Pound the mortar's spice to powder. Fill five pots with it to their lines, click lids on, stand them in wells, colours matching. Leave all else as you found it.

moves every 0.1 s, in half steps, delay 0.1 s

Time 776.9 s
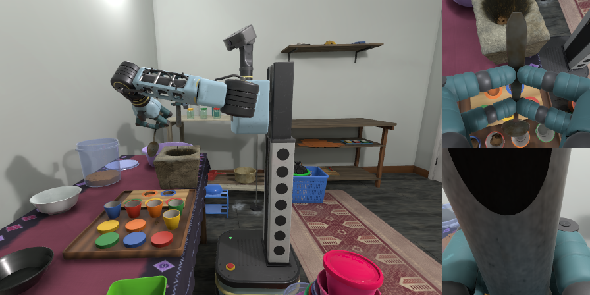C514 R415512613404505474474500596000t519512615i519483584m481480580r481510603e539525652 L445527449516568571597501476000t519508608i519492608m481493609r481507609e510506401

hold
L509492501
L506496498500502500500
hold
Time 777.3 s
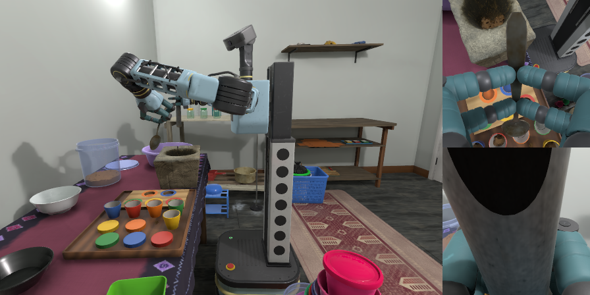C514 R415512613404505474474500596000t519512615i519483584m481480580r481510603e539525652 L447524452523571566594500467000t519508608i519492608m481493609r481507609e508505402

hold
hold
L508504537504502499500
L512508578510504497500
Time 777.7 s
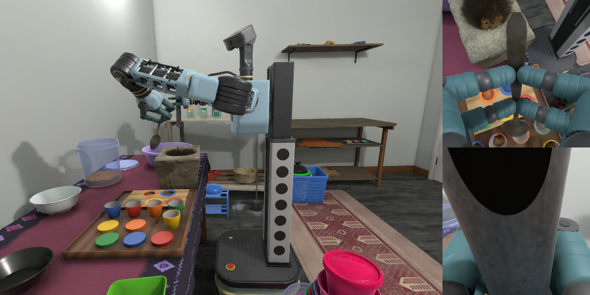C514 R415512613404505474474500596000t519512615i519483584m481480580r481510603e539525652 L447524453524571566594500466000t519508608i519492608m481493609r481507609e507505402

L518512616513504496500
L521512632515506495500
L521512638515506495500e464492512
L522512640517506493500e454490515
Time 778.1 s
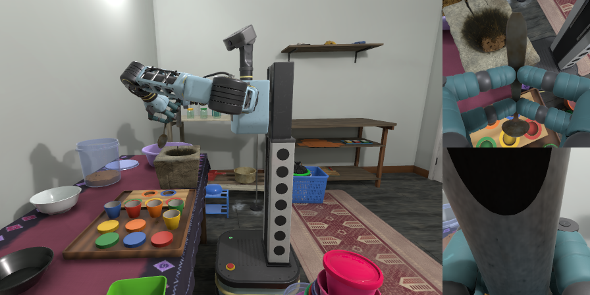C514 R415512613404505474474500596000t519512615i519483584m481480580r481510603e539525652 L450527473528566570593500463000t519508608i519492608m481493609r481507609e503505403

L522512640517506493500e445488520
L523512642517506493500e438492524
L523512642517504494500e431492533
L523514642517504494500e426494538
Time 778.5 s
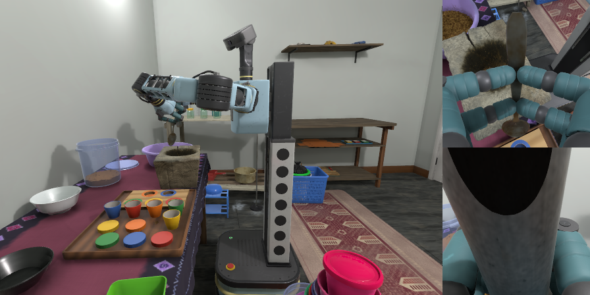C514 R415512613404505474474500596000t519512615i519483584m481480580r481510603e539525652 L453529497533558574591499459000t519508608i519492608m481493609r481507609e493503407

L523514642519504494500e422494546
L523514642519504494500
L522514640517506494500
L523520637517506494500e415538569
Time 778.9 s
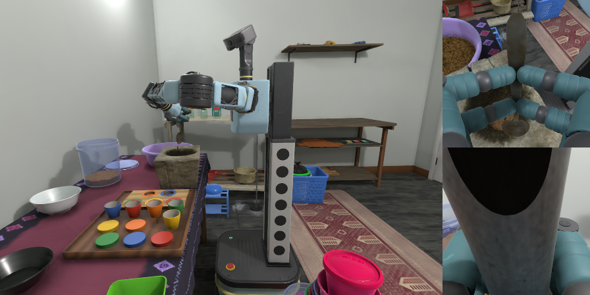C514 R415512613404505474474500596000t519512615i519483584m481480580r481510603e539525652 L456531521538550578590499456000t519508608i519492608m481493609r481507609e479502415

Re493488504 L516540623518504492500e426568570
L511566599522502491500e446600561
L504598558522502491500e474606542
L498620520520500491500e497598522
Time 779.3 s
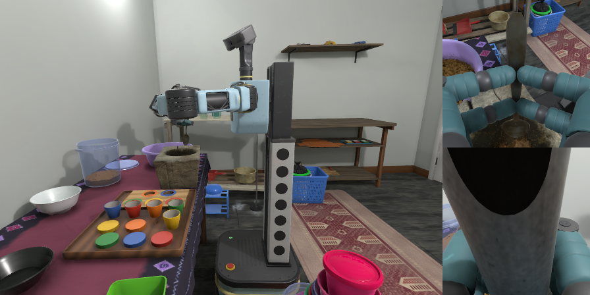C514 R415512613404505474474500596000t519512615i519483584m481480580r481510603e539525652 L457540539543540581588499453000t519508608i519492608m481493609r481507609e469515426

L497628499511498496500
L502622493501498502500
L505600496484500509500
L506576500471500516500
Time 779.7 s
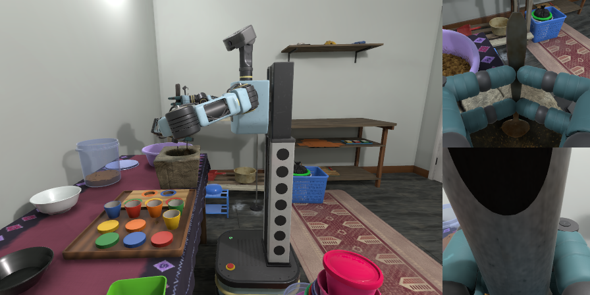C514 R415512613404505474474500596000t519512615i519483584m481480580r481510603e539525652 L456560539543537582589500454000t519508608i519492608m481493608r481507608e470525427

L506556506462500520500
L507546510459500524500e466448532
L509540510457500524500
L508536504455500525500
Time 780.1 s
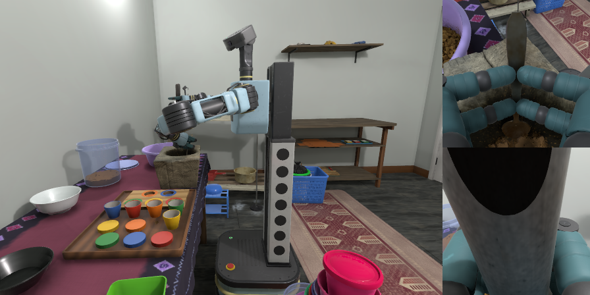C514 R415512613404505474474500596000t519512615i519483584m481480580r481510603e539525652 L457569540538560571588500453000t519508608i519492608m481493608r481507608e465519432

L503530497455498525500
L499522492455498525500
L496510487455498525500
L495500485455500525500
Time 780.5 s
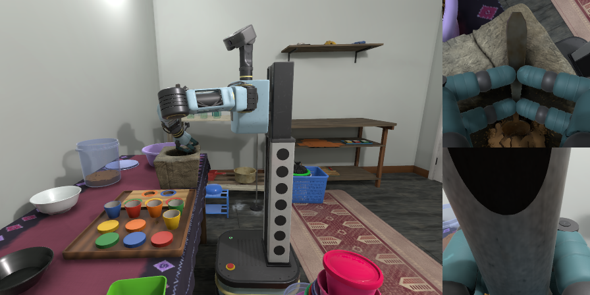C514 R415512613404505474474500596000t519512615i519483584m481480580r481510603e539525652 L457574539527580553589500454001t519508608i519492608m481493608r481507608e460508439

L496496487455500525500
L496492489455500525500e485424566
L498490488455500525500
L498490488455500523500
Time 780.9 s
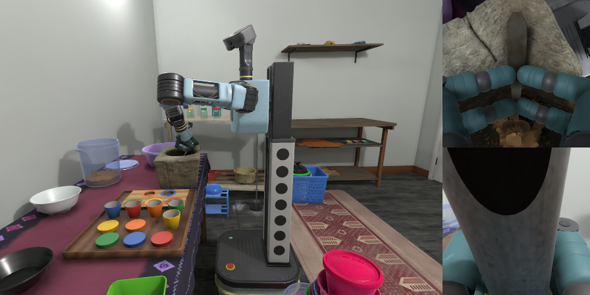C514 R415512613404505474474500596000t519512615i519483584m481480580r481510603e539525652 L455574537516594531589500454001t519508608i519492608m481493608r481507609e458496449

L498488488455500523500
L499484492455500525500
L504478499455500525500
L508468506457500524500
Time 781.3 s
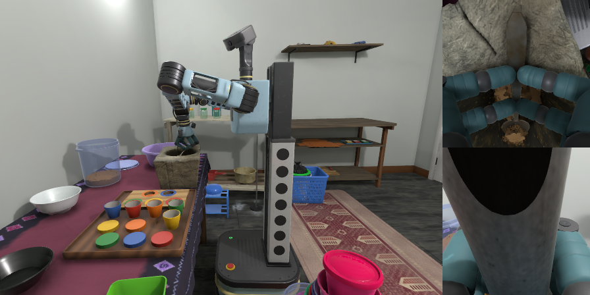C514 R415512613404505474474500596000t519512615i519483584m481480580r481510603e539525652 L454572535503600506589500454001t519508608i519492608m481493608r481507609e457487462

L513454513461500521500
L514444518466500517500e521456584
L513454515476500512500
hold
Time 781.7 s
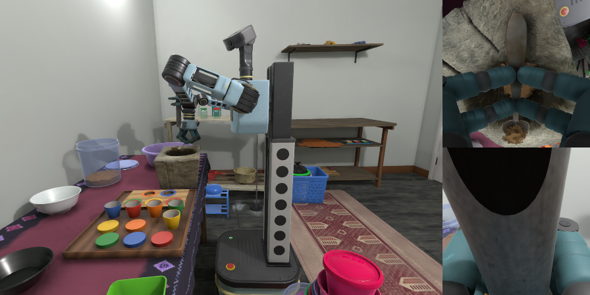C514 R415512613404505474474500596000t519512615i519483584m481480580r481510603e539525652 L456565538492599485589500454001t519508608i519492608m481493609r481507609e460479475

L506490500497500503500
hold
hold
hold
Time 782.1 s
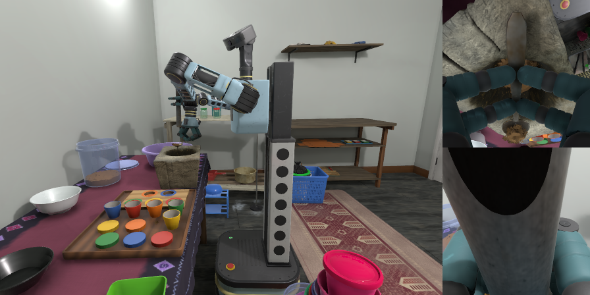C514 R415512613404505474474500596000t519512615i519483584m481480580r481510603e539525652 L456564538491598484589500454001t519508608i519492608m481493609r481507609e461479477

hold
L502498460500490500500
L499500418500480500500
L496500384500470500500e507484405
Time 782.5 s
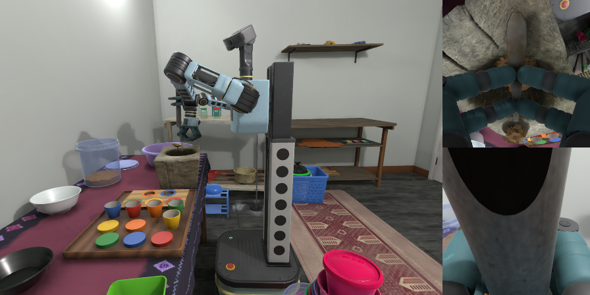C514 R415512614404505474474500596000t519512615i519483584m481480580r481510603e539525652 L456564533492598483591500458001t519508608i519492608m481493609r481507609e461478472

L497502367500466500500e514484395
L497502360498464501500e523484388
L498500358498462501500e530490383
L498500358497462499500e538496383
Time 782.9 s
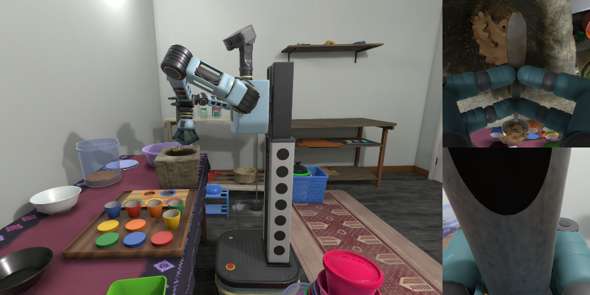C514 R415512613404505474473500596000t519512615i519483584m481480580r481510603e539525652 L455564512495598482597501476001t519508608i519492608m481493609r481507609e464475453

L498502358497462499500e548502382
L498506358497464499500e553524376
L498510358498466501500e558556366
L501522361500468500500e566588359
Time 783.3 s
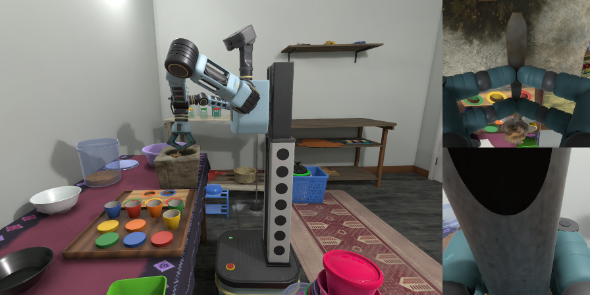C514 R415512613404505473473500596000t519512615i519483584m481480580r481510603e539525652 L454565489499598482600500497001t519508608i519492608m481493609r481507609e473478432

L504536362502472499500e580610363
L508554367506478500500e594622381
L510566375509482501500e610616397
L513572391511488503500e608600425
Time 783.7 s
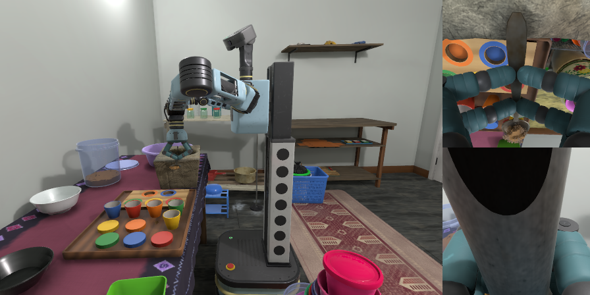C514 R415512613404505473473500596000t519512615i519483584m481480580r481510603e539525652 L454572468502599487599500510001t519508608i519492608m481494608r481507608e488497410

L513568410513494502500e602578444
L510546434522498503500
L507518458531500505500
L506496473540500506500
